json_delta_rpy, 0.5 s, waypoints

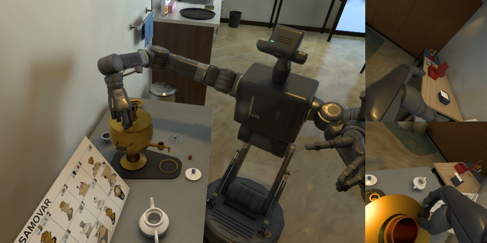R 497 -423 285, 0 0 -100, 52 85 -1, 20, tips 15 30 124, 24 64 125, 7 66 125, -10 40 61, -21 40 55. L 492 241 465, 73 -64 -24, -66 -75 -1, 96, tips 15 12 123, 21 -106 124, 4 -106 125, -13 -107 122, -28 -104 102. Base. Camera 1093 185 921, -69 -41 -60, -55 83 6

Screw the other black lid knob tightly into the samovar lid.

{"right": {"position": {"x": -2.8, "y": 0.6, "z": 0.0}, "rotation": {"roll": -0.1, "pitch": -0.2, "yaw": -59.4}, "grip": 0.05, "thumb": {"thumb_x": 2.5, "thumb_y": 16.0, "thumb_z": -5.0}, "index": {"index_x": -1.0, "index_y": -6.2, "index_z": -2.0}, "middle": {"middle_x": -1.0, "middle_y": -8.8, "middle_z": -2.8}, "ring": {"ring_x": 0.1, "ring_y": 1.0, "ring_z": -4.4}, "little": {"little_x": -0.3, "little_y": 1.1, "little_z": -3.8}}, "left": {"position": {"x": -0.9, "y": 0.1, "z": 0.1}, "rotation": {"roll": -0.1, "pitch": 0.2, "yaw": 0.2}}, "base": {"forward": 0.1, "left": 0.2, "turn_left": 0.0}}
